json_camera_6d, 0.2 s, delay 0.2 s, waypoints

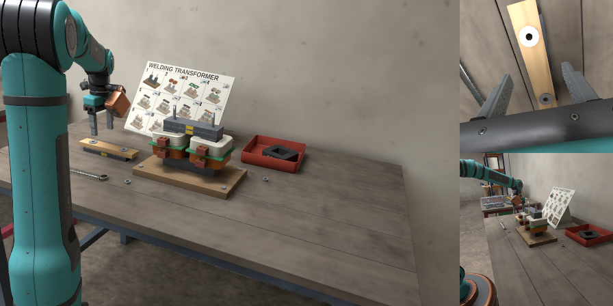R -434 -83 1206, -8 92 39, 37 -33 87, 68. Camera 520, 8 -92 -39
{"arm": {"position": [-0.434, -0.083, 1.206], "rotation": [-0.924, -0.217, 0.315, 0.373, -0.332, 0.866], "gripper": 0.068}}

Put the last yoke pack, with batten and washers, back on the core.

{"arm": {"position": [-0.426, -0.051, 1.209], "rotation": [-0.927, -0.218, 0.304, 0.364, -0.331, 0.871], "gripper": 0.068}}
